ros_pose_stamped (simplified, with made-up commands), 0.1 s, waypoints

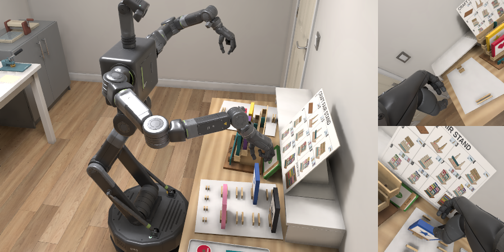R 641 -261 212, 0 0 -100, 99 15 0, 28, tips 15 25 124, 24 68 125, 6 68 125, -10 40 66, -22 39 59. L 370 430 360, 0 0 -100, -100 0 0, 16, tips 15 -31 124, 24 -62 126, 6 -63 125, -10 -40 66, -21 -39 60. Base. Camera 661 -1388 1128, -22 79 -57, 96 26 -1
right_pose: {position: {x: 0.6405, y: -0.2610, z: 0.2123}, orientation: {x: 0.651, y: 0.759, z: 0.001, w: 0.002}}
right_gripper: {position: 0.0277}
right_thumb: {thumb_x: 0.0150, thumb_y: 0.0253, thumb_z: 0.1244}
right_index: {index_x: 0.0236, index_y: 0.0679, index_z: 0.1250}
right_middle: {middle_x: 0.0061, middle_y: 0.0683, middle_z: 0.1252}
right_ring: {ring_x: -0.0099, ring_y: 0.0404, ring_z: 0.0663}
right_little: {little_x: -0.0216, little_y: 0.0394, little_z: 0.0593}
left_pose: {position: {x: 0.3698, y: 0.4303, z: 0.3604}, orientation: {x: 0.705, y: -0.709, z: 0.003, w: 0.000}}
left_gripper: {position: 0.0162}
left_thumb: {thumb_x: 0.0148, thumb_y: -0.0312, thumb_z: 0.1242}
left_index: {index_x: 0.0237, index_y: -0.0623, index_z: 0.1256}
left_middle: {middle_x: 0.0064, middle_y: -0.0625, middle_z: 0.1250}
left_ring: {ring_x: -0.0100, ring_y: -0.0402, ring_z: 0.0658}
left_little: {little_x: -0.0211, little_y: -0.0392, little_z: 0.0596}
base: {forward: 0.0000, left: 0.0000, turn_left: 0.000}

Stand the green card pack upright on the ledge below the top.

right_pose: {position: {x: 0.6404, y: -0.2755, z: 0.1743}, orientation: {x: 0.654, y: 0.756, z: 0.001, w: 0.002}}
right_gripper: {position: 0.0274}
right_thumb: {thumb_x: 0.0149, thumb_y: 0.0254, thumb_z: 0.1244}
right_index: {index_x: 0.0239, index_y: 0.0673, index_z: 0.1254}
right_middle: {middle_x: 0.0058, middle_y: 0.0681, middle_z: 0.1251}
right_ring: {ring_x: -0.0100, ring_y: 0.0402, ring_z: 0.0656}
right_little: {little_x: -0.0213, little_y: 0.0397, little_z: 0.0591}
left_pose: {position: {x: 0.3699, y: 0.4311, z: 0.3597}, orientation: {x: 0.706, y: -0.709, z: 0.003, w: 0.000}}
left_gripper: {position: 0.0157}
left_thumb: {thumb_x: 0.0148, thumb_y: -0.0313, thumb_z: 0.1242}
left_index: {index_x: 0.0239, index_y: -0.0617, index_z: 0.1247}
left_ring: {ring_x: -0.0101, ring_y: -0.0403, ring_z: 0.0655}
left_little: {little_x: -0.0209, little_y: -0.0387, little_z: 0.0597}
base: {forward: 0.0000, left: -0.0005, turn_left: -0.001}
